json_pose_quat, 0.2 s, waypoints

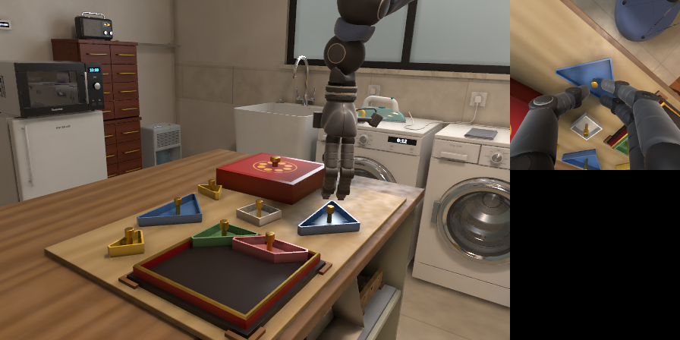R 634 -176 97, 0 1 -100, -46 89 1, 18, tips 0 -21 177, 15 20 178, -15 19 178. Camera 398 580 352, 47 -84 -28, -87 -49 3
{"arm": {"position": [0.634, -0.176, 0.097], "rotation": [0.000, 0.239, -0.971, -0.004], "gripper": 0.018, "thumb": [0.000, -0.021, 0.177], "index": [0.015, 0.020, 0.178], "middle": [-0.015, 0.019, 0.178]}}

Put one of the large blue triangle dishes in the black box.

{"arm": {"position": [0.634, -0.179, 0.095], "rotation": [0.001, 0.238, -0.971, -0.003], "index": [0.015, 0.019, 0.178], "middle": [-0.015, 0.020, 0.177]}}
